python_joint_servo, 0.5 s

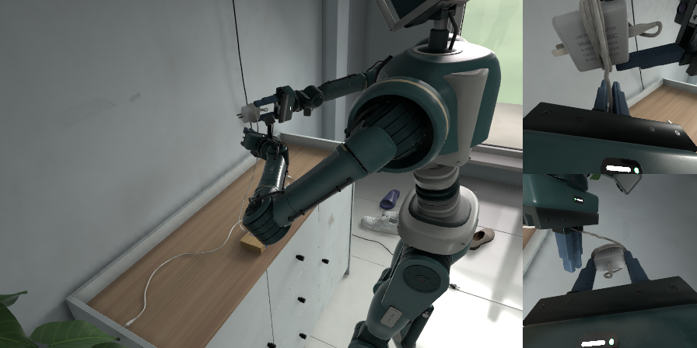R joints 63 48 -78 109 56 2 85, 526 -23 392, 51 86 0, -28 17 94, 50. L joints 47 31 -74 104 -37 -35 -115, 562 -13 321, 84 -54 1, -49 -77 -42, 8. Torso joints 485. Base. Camera -104 895 809, 49 -71 -50, -84 -53 -8
right.servo_j([1.095, 0.843, -1.359, 1.894, 0.971, 0.043, 1.490])
right.gripper.move(0.050)
left.servo_j([0.824, 0.536, -1.288, 1.811, -0.642, -0.605, -2.012])
left.gripper.move(0.008)
torso.move(0.485)
base.move(0.000, 0.000, 0.000)

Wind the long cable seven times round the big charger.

right.servo_j([1.241, 0.855, -1.543, 1.893, 1.411, 0.142, 2.246])
right.gripper.move(0.040)
left.servo_j([0.813, 0.529, -1.278, 1.810, -0.647, -0.604, -1.994])
left.gripper.move(0.009)
